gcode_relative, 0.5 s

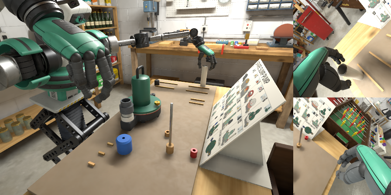R 540 -354 1125, 0 0 -100, 100 8 0, 16, tips 15 32 124, 24 63 125, 6 62 125, -10 40 66, -22 39 59. L 661 500 963, 0 0 -100, -96 27 0, 54, tips 15 -13 125, 24 -81 125, 6 -81 125, -10 -40 66, -22 -39 59. Base. Camera 757 -577 1254, -38 81 -43, 91 42 -3

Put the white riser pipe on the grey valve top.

T1 G91 G1 X0.0 Y0.0 Z0.0 A0.0 B0.0 C0.0 S15.9
T2 G91 G1 X-0.2 Y0.0 Z-0.4 A0.0 B0.0 C0.0 S39.0
T2 M100 (thumb) 0.0 -7.1 0.1
T2 M100 (index) 0.0 8.5 0.0
T2 M100 (middle) 0.0 8.5 0.0
